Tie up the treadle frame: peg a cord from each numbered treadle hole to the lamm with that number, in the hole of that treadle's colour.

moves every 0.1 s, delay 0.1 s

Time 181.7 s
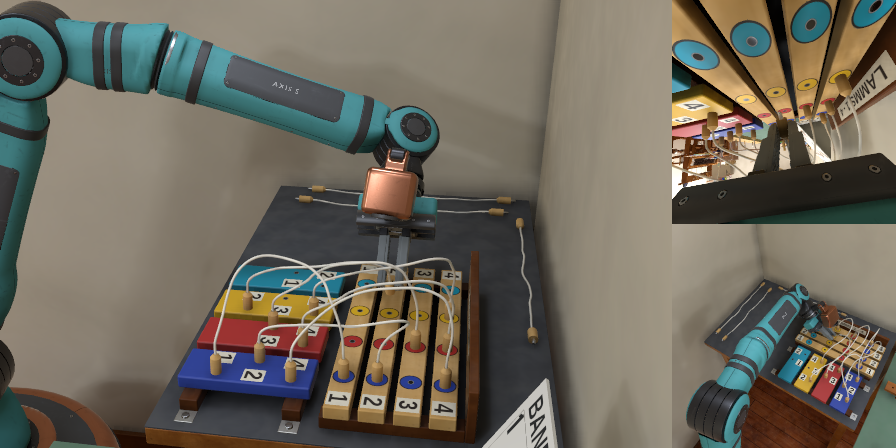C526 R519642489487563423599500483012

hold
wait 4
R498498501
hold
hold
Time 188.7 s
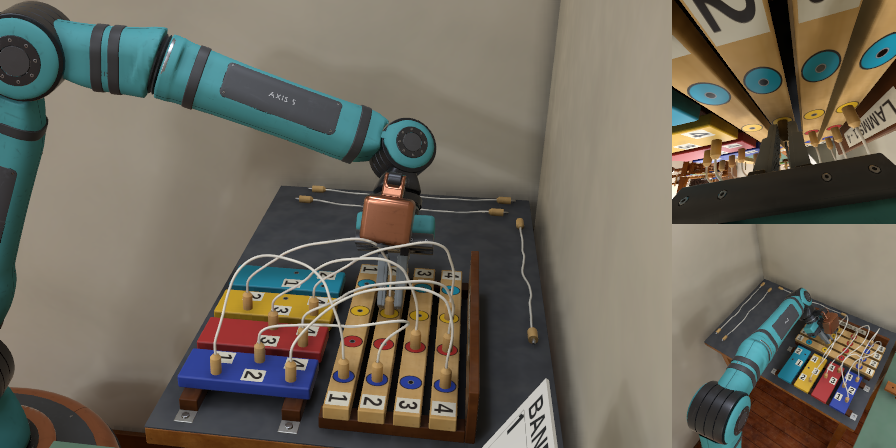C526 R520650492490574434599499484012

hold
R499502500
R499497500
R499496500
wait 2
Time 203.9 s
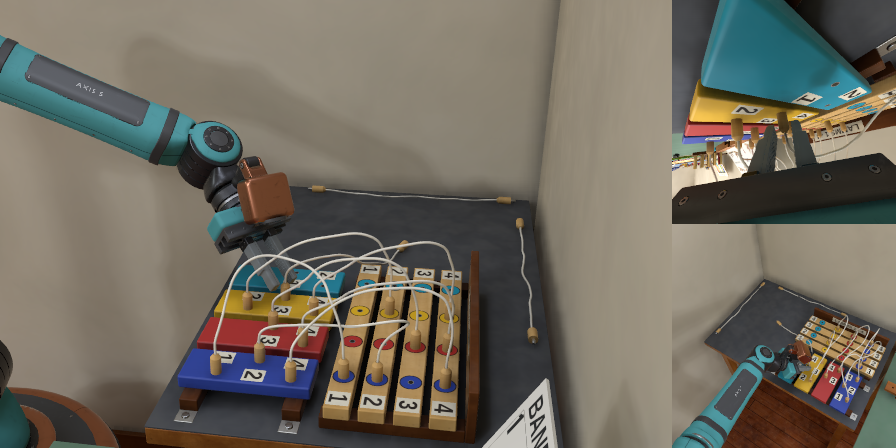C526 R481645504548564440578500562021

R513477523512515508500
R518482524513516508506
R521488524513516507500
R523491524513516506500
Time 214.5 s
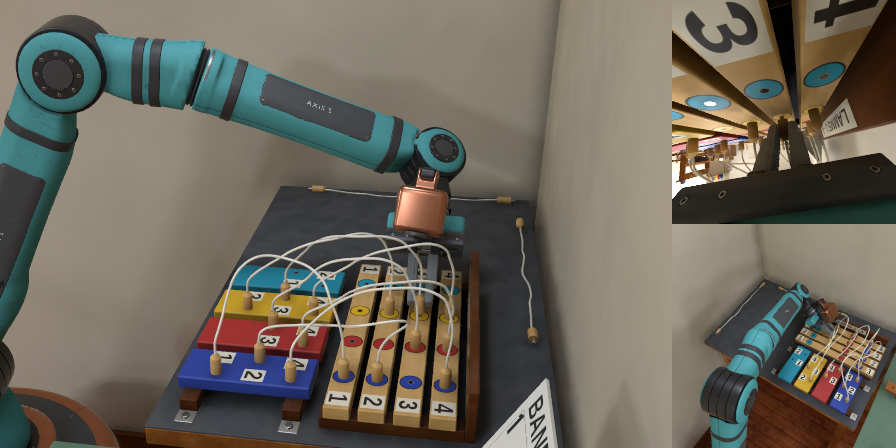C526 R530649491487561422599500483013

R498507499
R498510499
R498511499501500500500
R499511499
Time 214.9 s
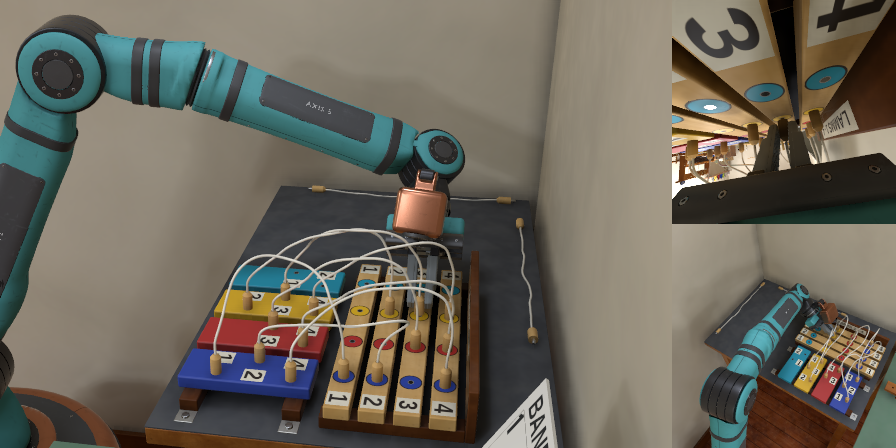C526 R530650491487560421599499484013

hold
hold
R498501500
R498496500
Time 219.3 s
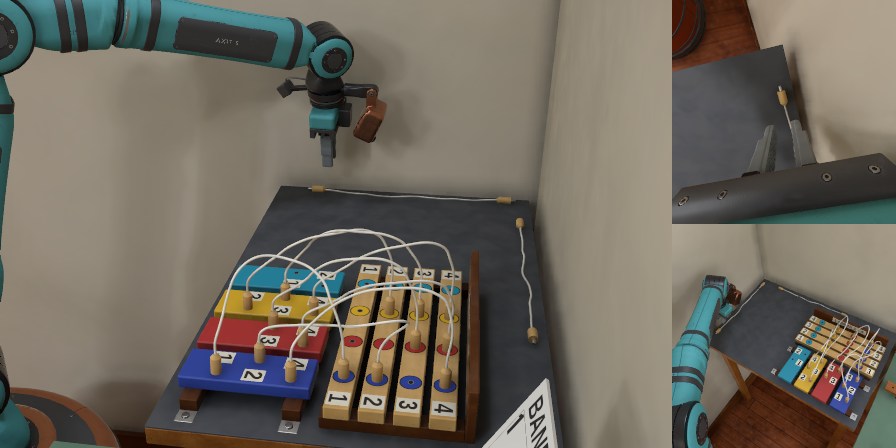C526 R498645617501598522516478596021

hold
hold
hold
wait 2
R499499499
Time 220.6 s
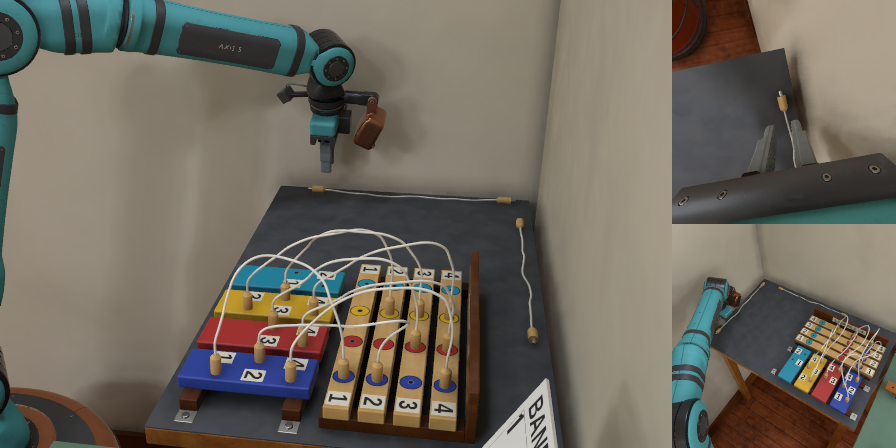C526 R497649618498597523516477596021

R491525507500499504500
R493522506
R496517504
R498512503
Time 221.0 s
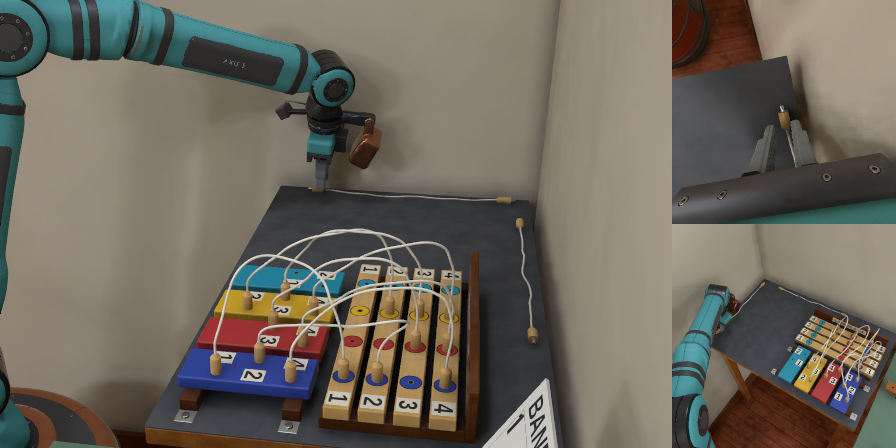C526 R494657620494597523516478596021

R499507501501500500500
hold
hold
R500500500500500500480
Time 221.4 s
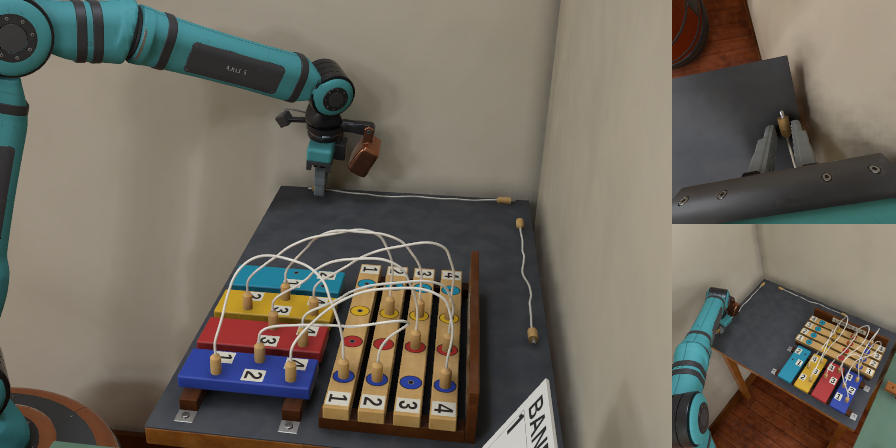C526 R494661621494597524516477596020

hold
hold
hold
R499498500
R499491499
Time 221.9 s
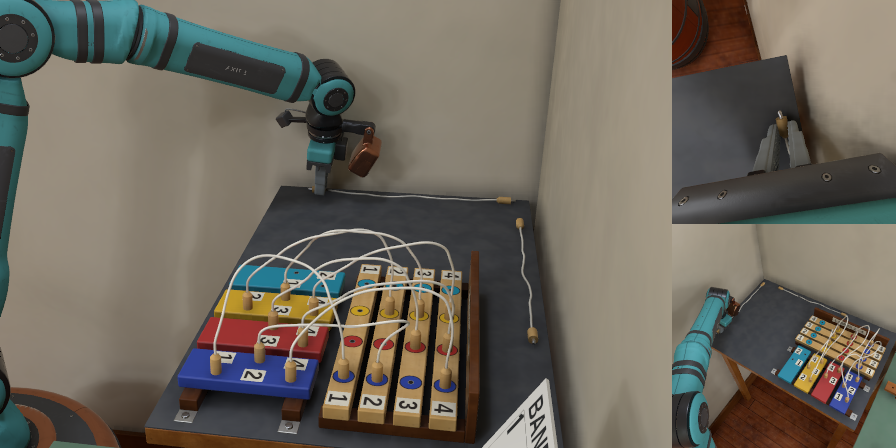C526 R494661621493597524516477596012

R499482499
R499473499
R499471500
R499479500
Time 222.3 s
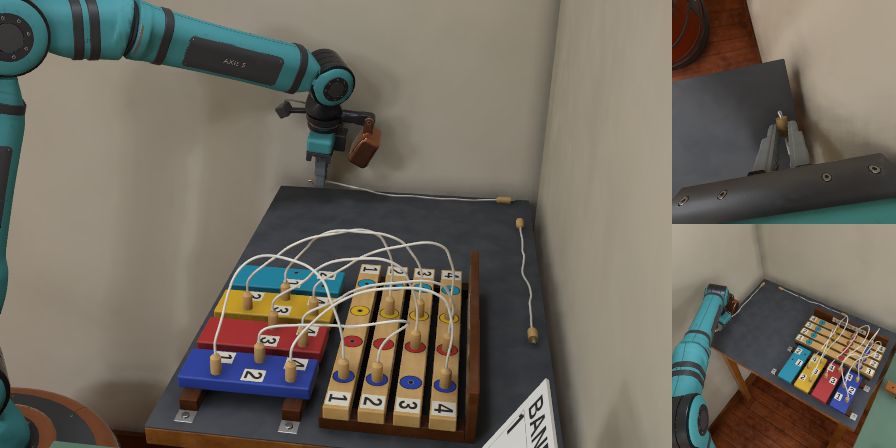C526 R494653621493597524516477596012

R499489500
hold
hold
hold
R499487496499501498500
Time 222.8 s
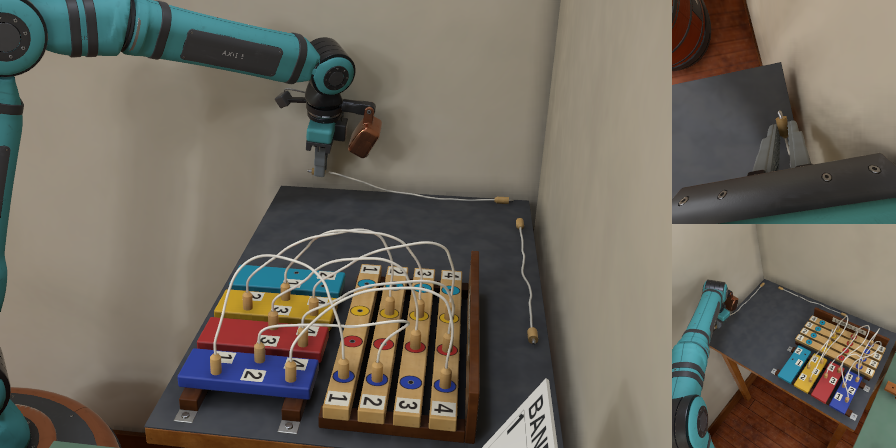C526 R494651621493597524516477596012

R500474491498504496500
R500460480497507492500
R500457468495511489500
R501461455494513487500
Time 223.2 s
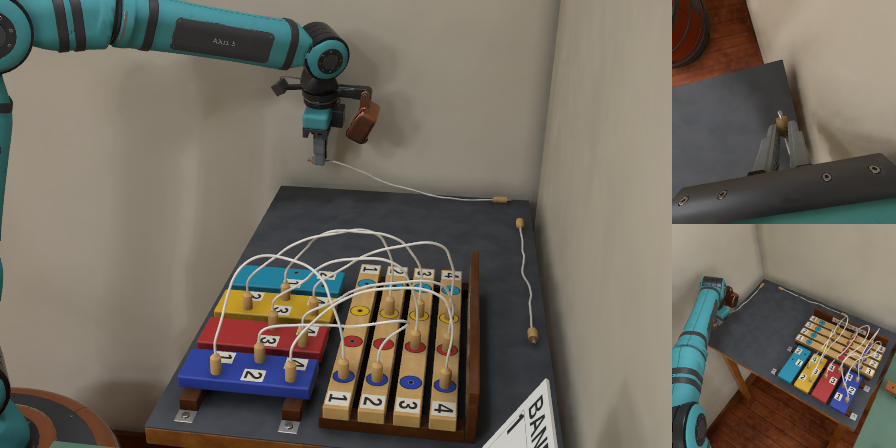C526 R494642617500598522520479596012

R501469446492514486500
R502480439491514485500
R502489435491514486500
R501496433491514486500
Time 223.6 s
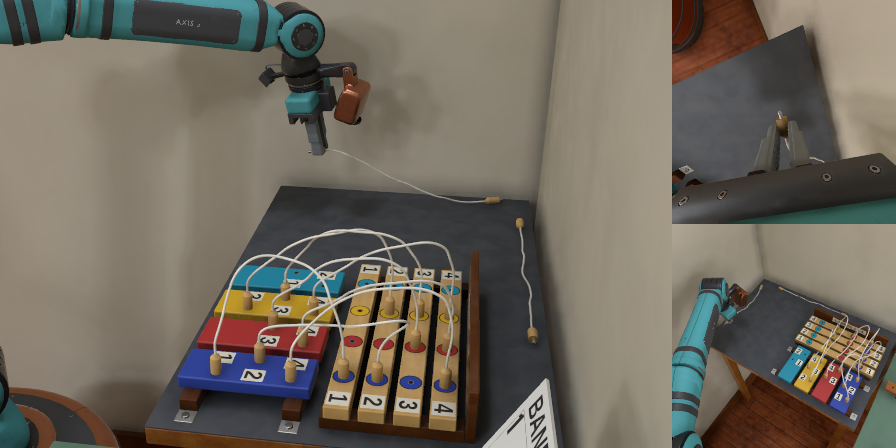C526 R495632594522597509534483592012

R501498432490513487500
R501499432489513487500
R502499432489513487500
R502500432488513487500
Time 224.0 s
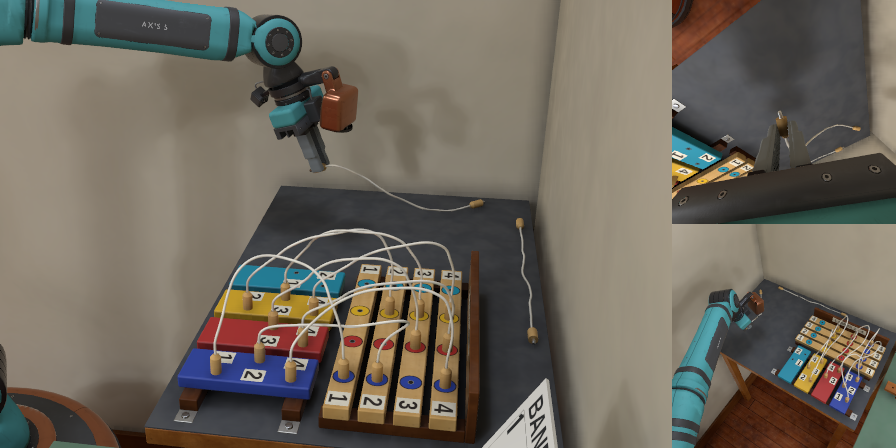C526 R495631573536593495545487588012

R502499432488513488500
R501499432487513488500
R501499431487513489500
R501500431487512489500
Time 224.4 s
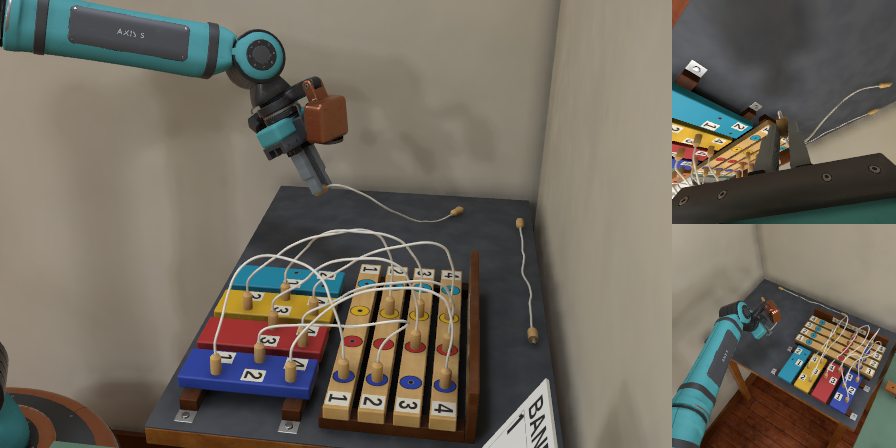C526 R496631546548584473559492581012

R501500431487512490500
R501502432486512490500
R501504433486512490500
R504516443487511492500
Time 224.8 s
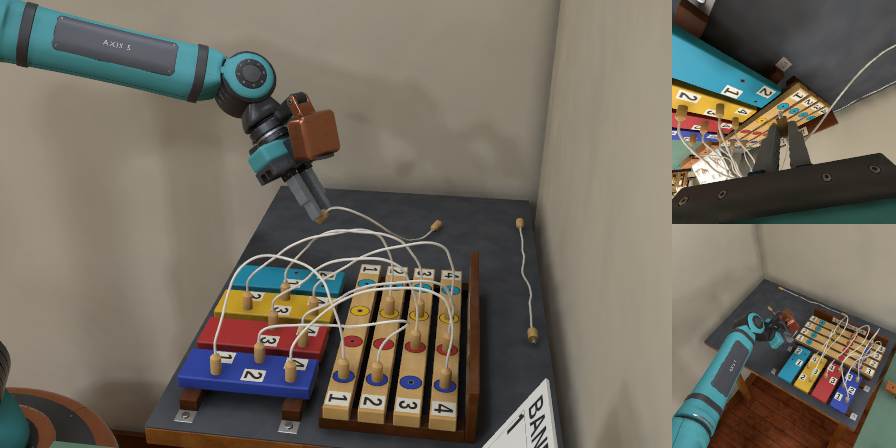C526 R497632525552574456568496573012

R506527455488509493500
R507532471491507496500
R505529483494504497500
R503518493
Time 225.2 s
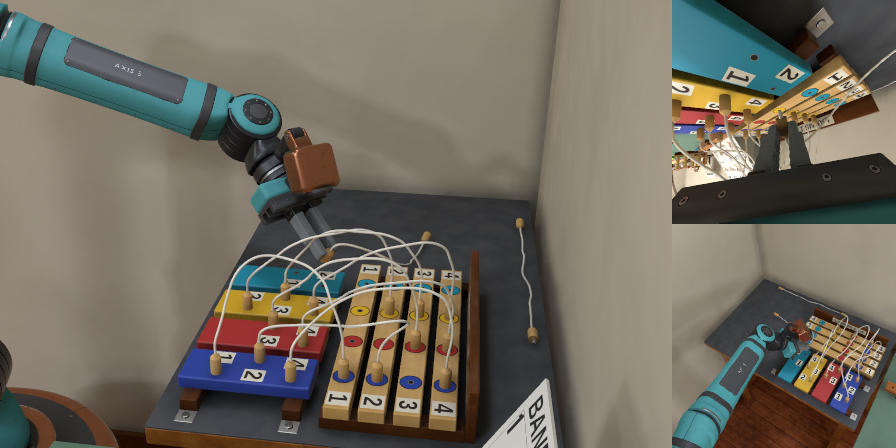C526 R499640510552563442575499566012

R500508497
R499501500
hold
hold
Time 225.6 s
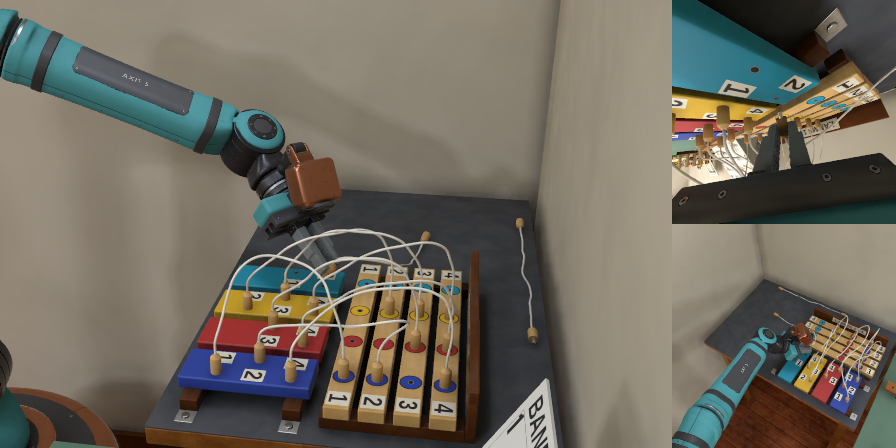C526 R499644508552562441576500565012

R499499500
hold
R498501500
R497505501
R497509502
R498510502
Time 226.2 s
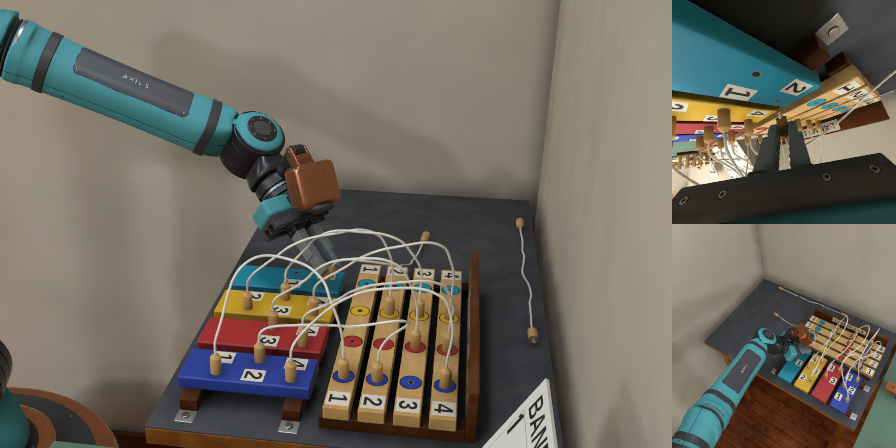C526 R499645509552562441576500566012

R499508500
R500505499
R500503499
R499503501
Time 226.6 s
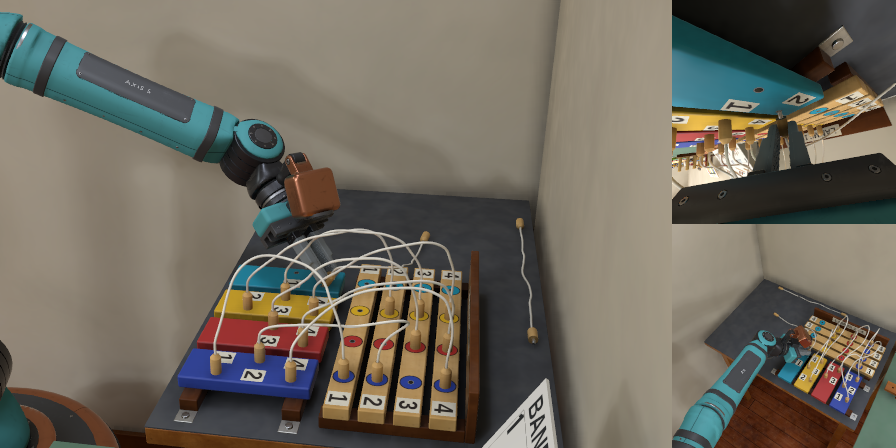C526 R499648509552562441576500566012

R498504502
R497503502
R497502503
R496501504
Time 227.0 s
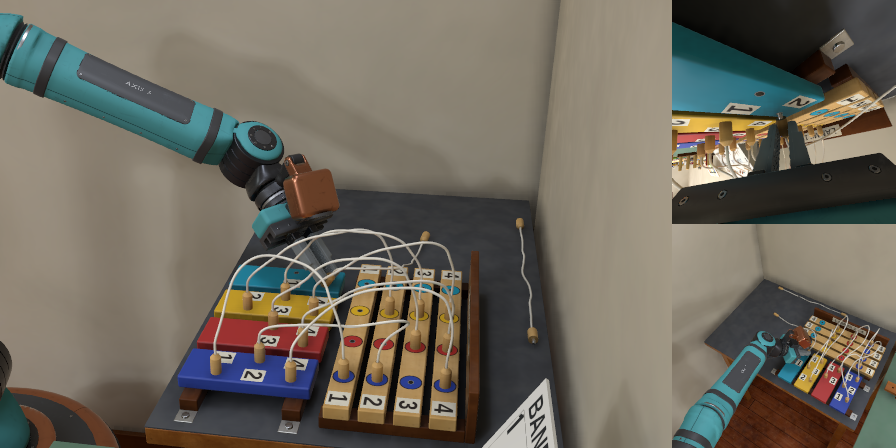C526 R499649509552561440576500565012

R494500505
R493500507
R492499508
R493500508
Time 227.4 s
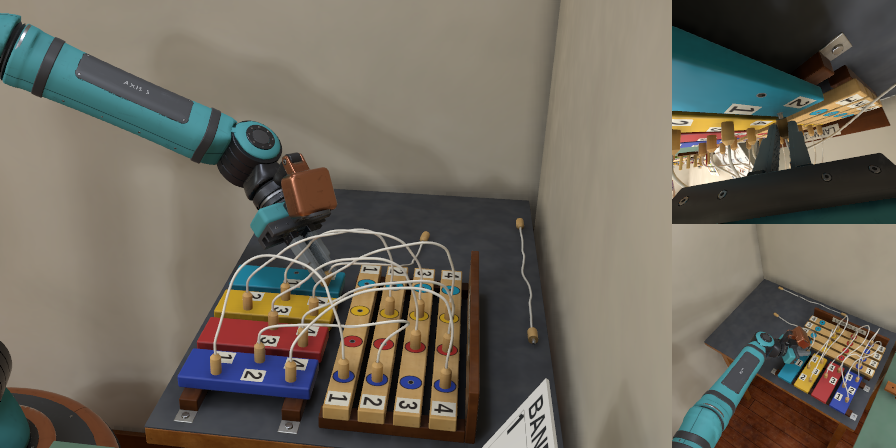C526 R498648510552560440576500565013

hold
R497501502
R499501500
hold
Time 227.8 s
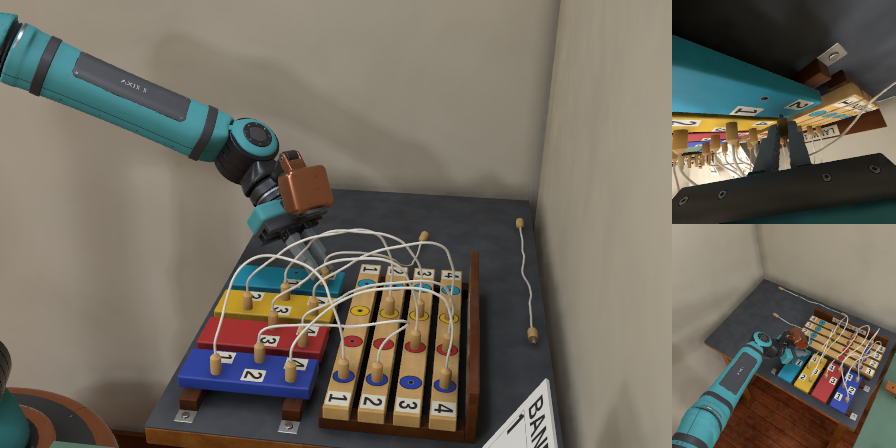C526 R497648512552561440576500565013

hold
hold
R497500503
R496500504
hold
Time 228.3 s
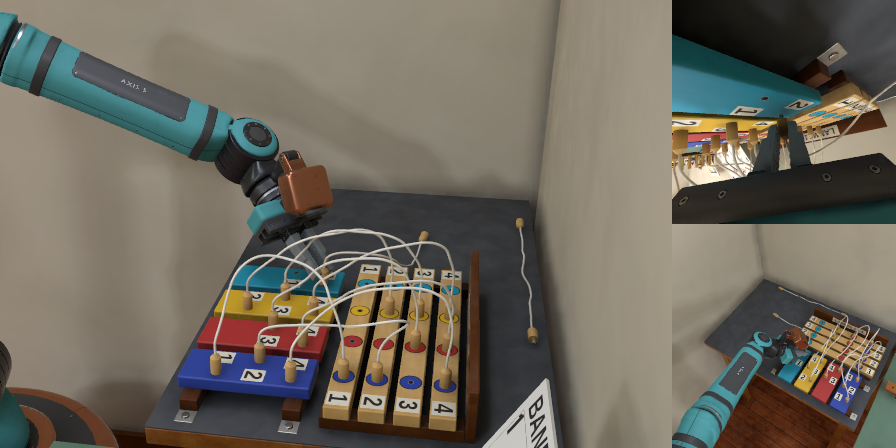C526 R496648512552561440576500565013

R499501501
R500504499
R500507499
R500510499
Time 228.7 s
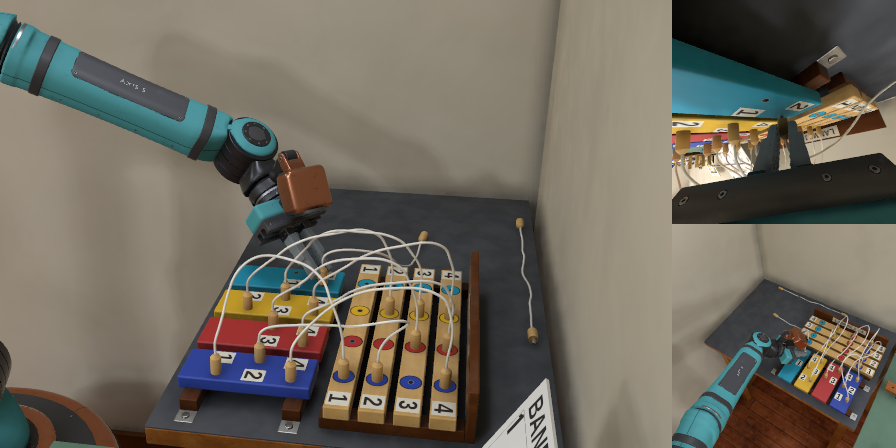C526 R496649512552561440576500565013

R500512499
hold
R500507500
hold
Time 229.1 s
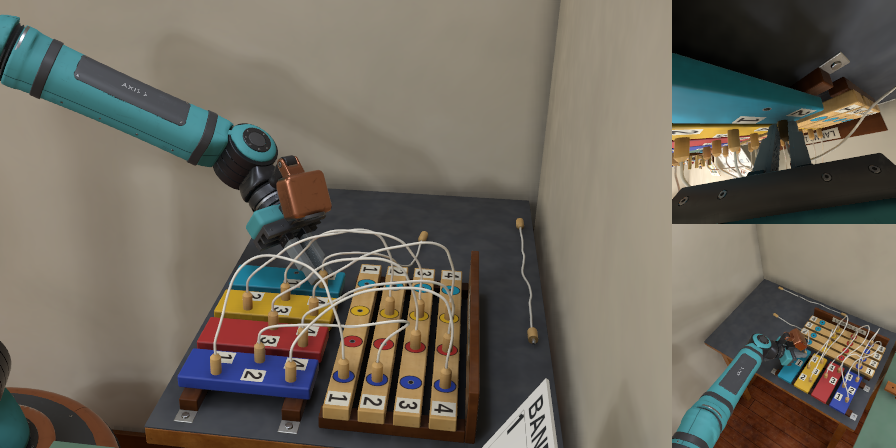C526 R496650512552560440576500565013

hold
R500501500
R500497500
hold
R500496500
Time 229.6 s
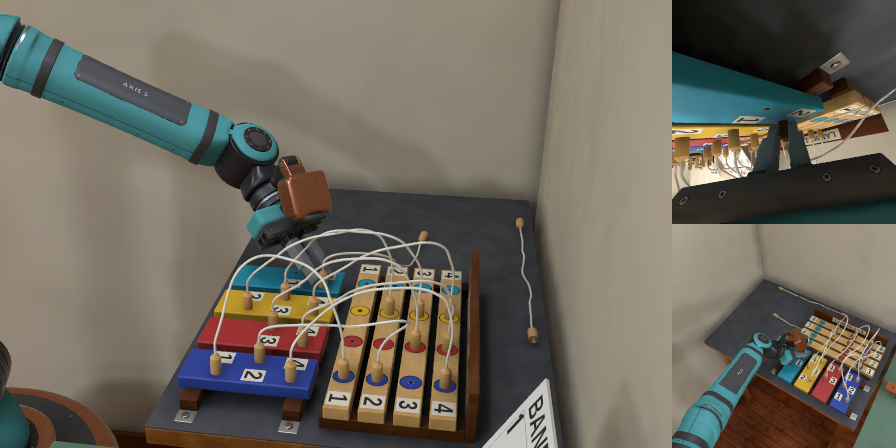C526 R496650512551562440576500565013

R499496500500500499500
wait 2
R499496500499500499510
R499496500499500499508
hold
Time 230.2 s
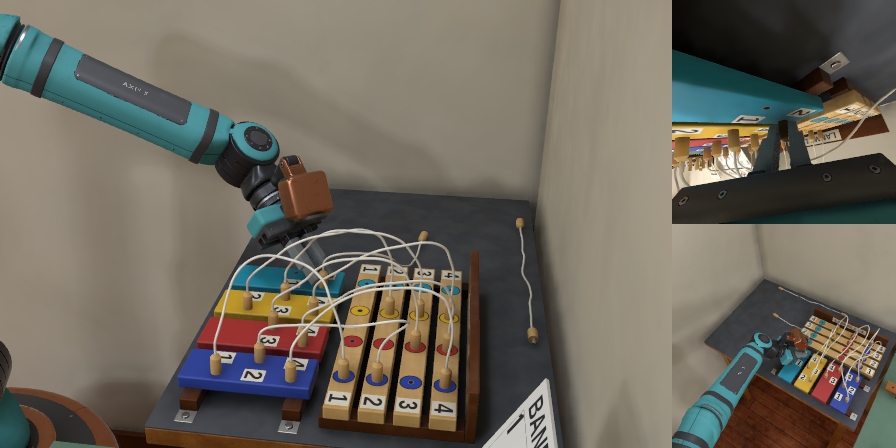C526 R496650512551562440576500565022

hold
R499498501501500500500
R496489505502502501500
R493478510504504503500
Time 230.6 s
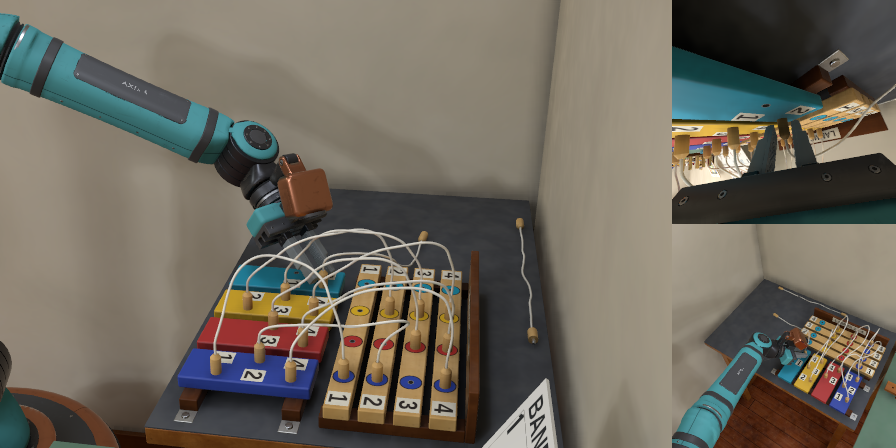C526 R496649512551562440576500565021

R496470516507508505500
R503469521510512507500
R513475524512514509500
R519482526513514509506
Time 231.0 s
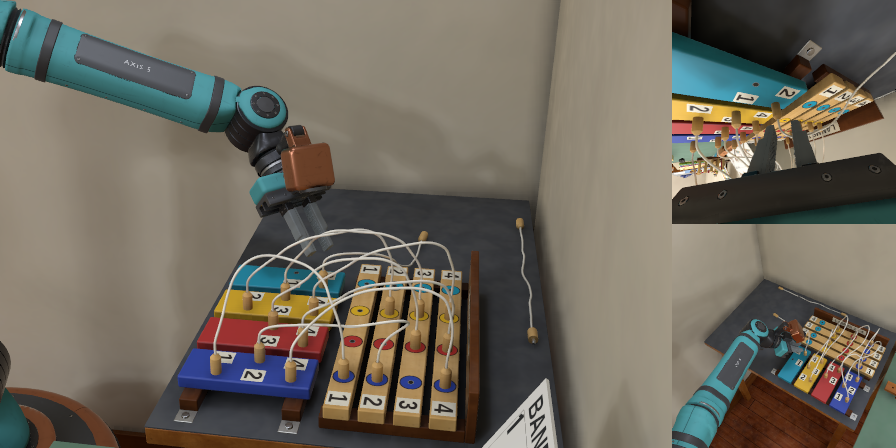C526 R497639519538572442584499555021

R523488525514514508500
R524491525514515507500
R524494525515515507500
R524496526515515506500
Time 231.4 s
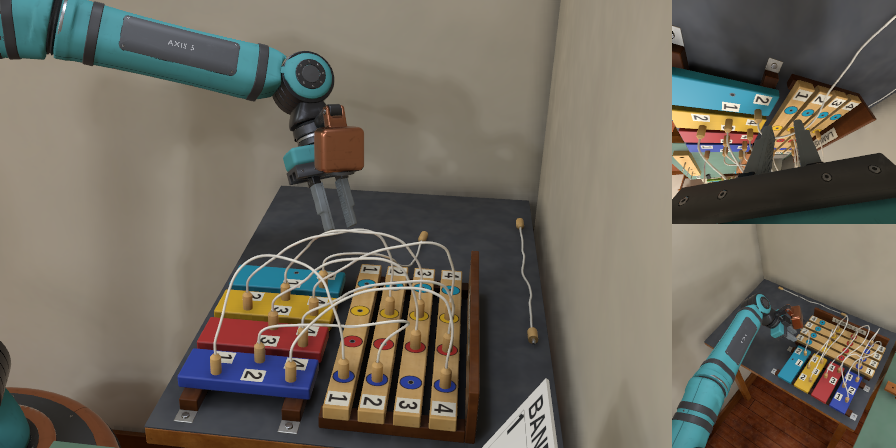C526 R506636528521584450592500538027

R525497526515515505500
R525498526515515505500
R526499527516515504500
R525499527516514503500
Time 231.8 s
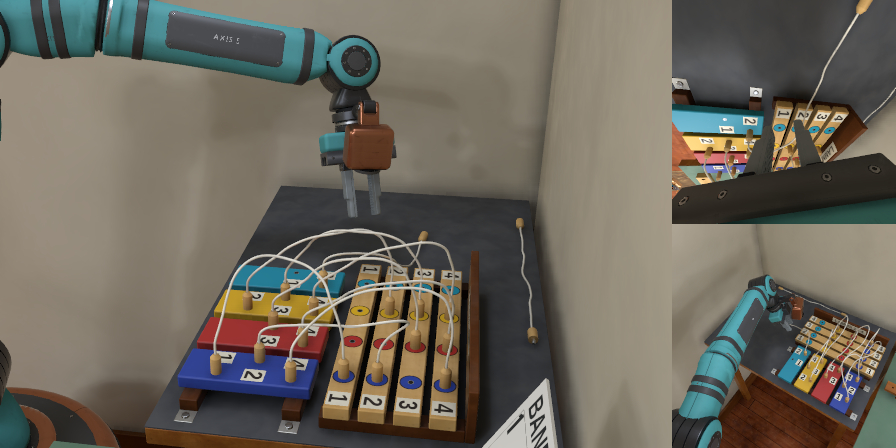C526 R514635536509592463597500523027

R525499527516514502500
R525500527516514502500
R525501527516515501500
R525502526516515500500
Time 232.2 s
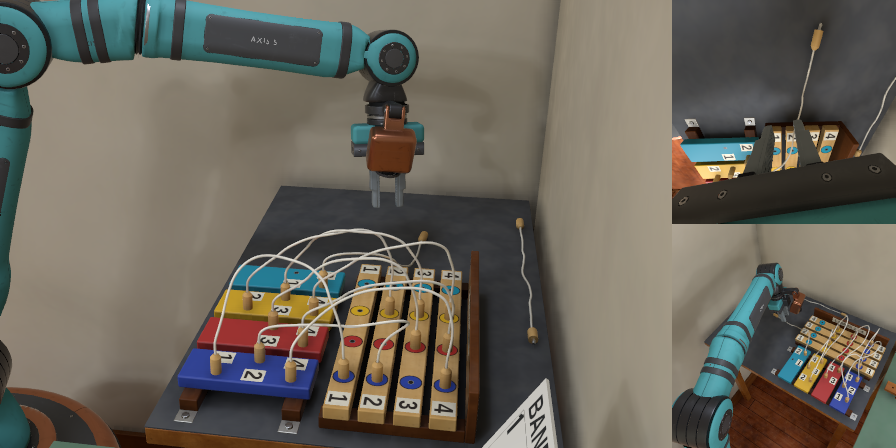C526 R525636547500599483600500502027

R524504526516515499500
R524507525517515498500
R523511525516514498500
R521513522515514497500
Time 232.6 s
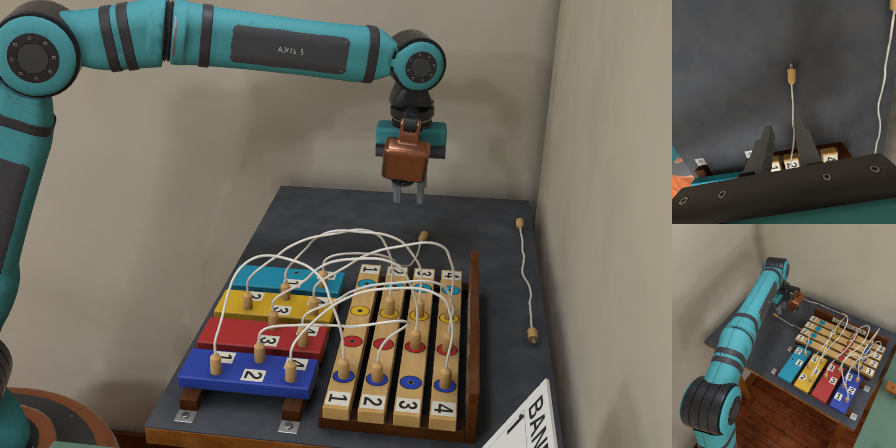C526 R534638556501600503599500484027

R515516517513511497500
R509518511510509497500
R503512505506505498500
hold
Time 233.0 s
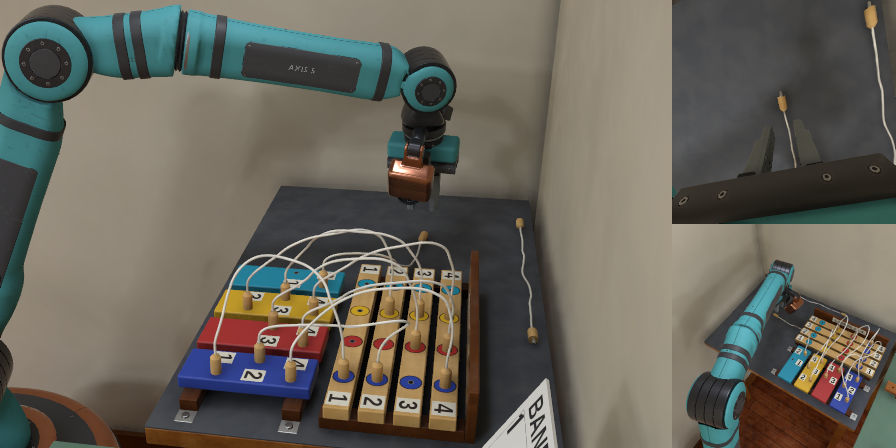C526 R538645561505599516596500472027

R499500501
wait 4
R498498501
hold
hold
hold
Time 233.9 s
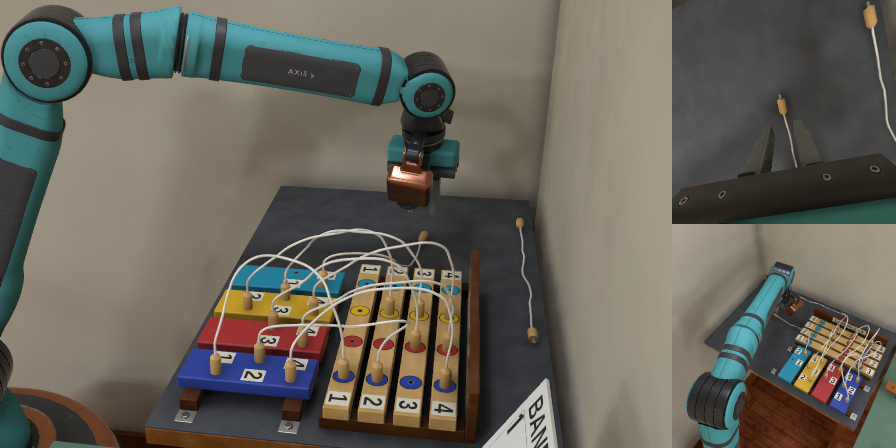C526 R538645561505599516596500472027

R500507503
R501515507500501500500
R502524510
R502527511500501500500
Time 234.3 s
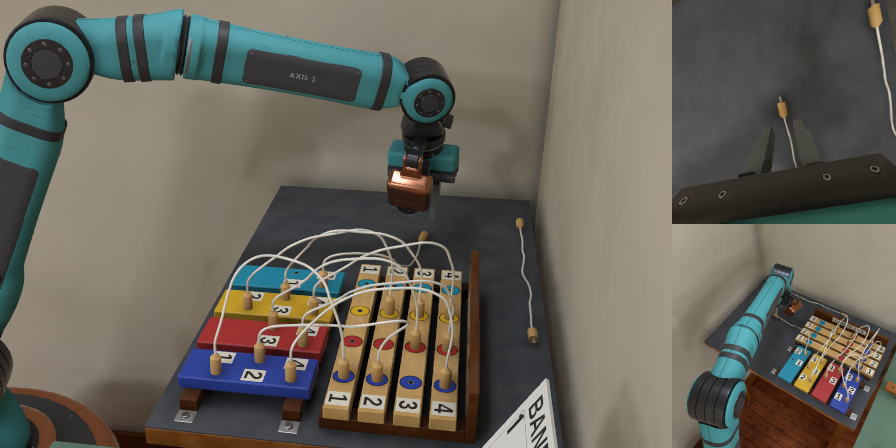C526 R539650563505599516596500471027

R501527509
R500524507500501500500
R500518504
R499513502
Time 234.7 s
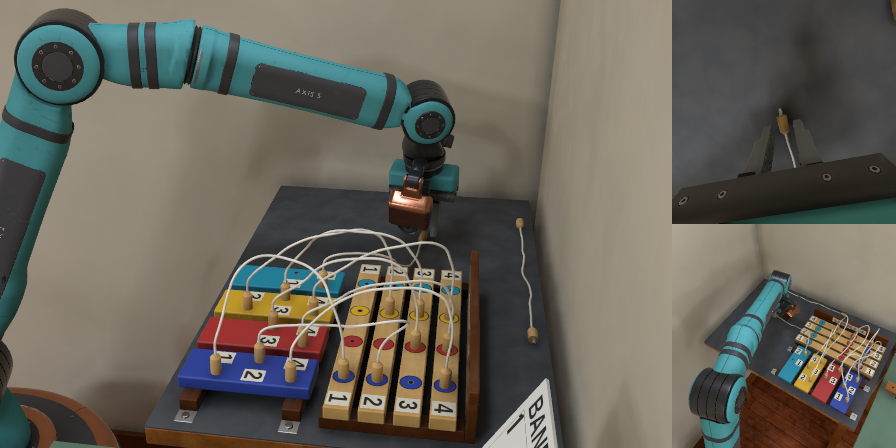C526 R540658566505599516595500470027

hold
hold
hold
R499498500500500500473
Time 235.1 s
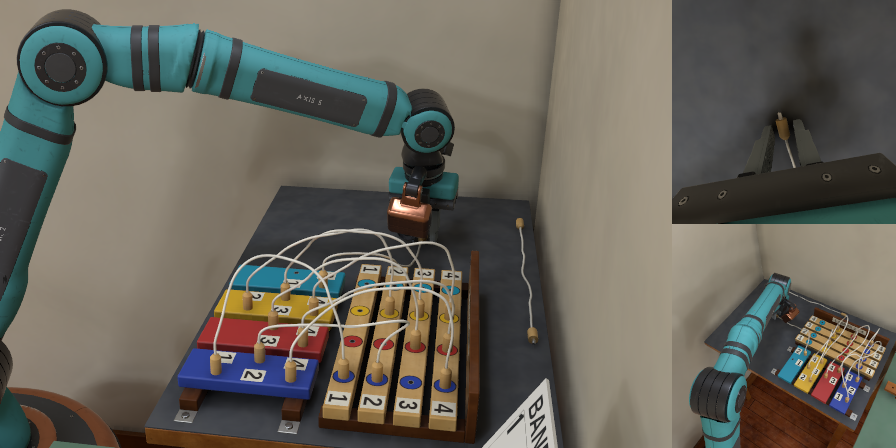C526 R540661566505599516595500470027

R499499500
hold
hold
R499494500
R499485500
